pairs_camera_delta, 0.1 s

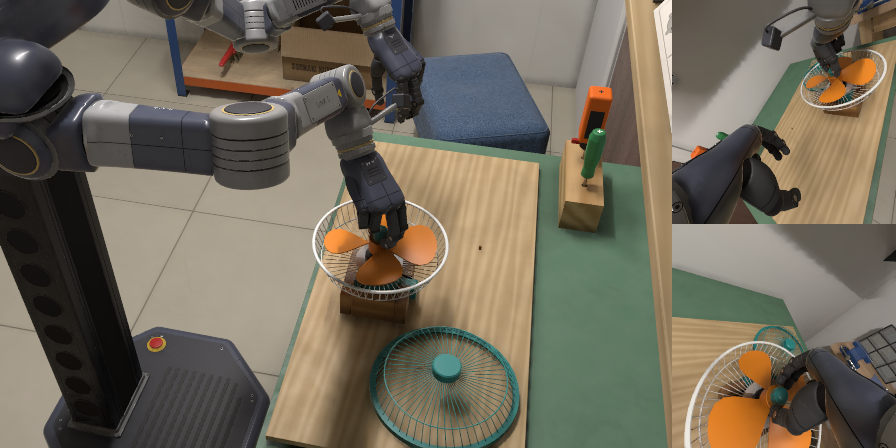R 74 10 1264, 0 73 69, 52 59 -62, 29, tips 15 24 124, 23 67 125, 6 68 125, -10 42 58, -22 41 52. L 103 -214 1432, 0 73 69, -66 -51 54, 48, tips 15 -15 124, 23 -78 126, 6 -78 126, -10 -40 66, -21 -40 59. Base. Camera 1052, 0 -72 -69

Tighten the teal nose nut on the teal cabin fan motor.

R: position x=+0 y=+0 z=+0 rotation rx=+0.0 ry=-18.8 rz=-17.9 grip=+2 thumb thumb_x=+0 thumb_y=+0 thumb_z=+0 index index_x=+0 index_y=+2 index_z=+1 middle middle_x=+0 middle_y=+0 middle_z=+0 ring ring_x=+0 ring_y=-2 ring_z=+4 little little_x=+1 little_y=-1 little_z=+5 | L: position x=+0 y=+0 z=+0 thumb thumb_x=+0 thumb_y=+0 thumb_z=+0 index index_x=+0 index_y=-1 index_z=+0 middle middle_x=+0 middle_y=+0 middle_z=+0 ring ring_x=+0 ring_y=+0 ring_z=+0 little little_x=+0 little_y=+0 little_z=+0 | base forward=+0 left=+0 turn_left=+0.0
